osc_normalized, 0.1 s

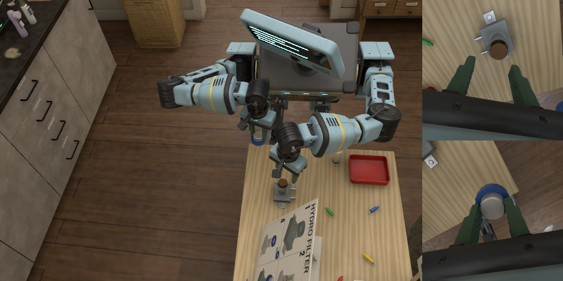R 383 -153 143, 1 0 -100, -31 -95 0, 35. L 536 -47 132, -1 1 -100, -57 -82 -1, 50. Base. Camera 1196 -64 1235, -57 -19 -80, -16 98 -12

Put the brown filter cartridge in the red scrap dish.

[0.000, 0.000, 0.000, 0.000, 0.000, 0.000, 0.99, 0.008, -0.017, -0.054, 0.000, 0.000, 0.000, 0.10, 0.000, 0.000, 0.000]
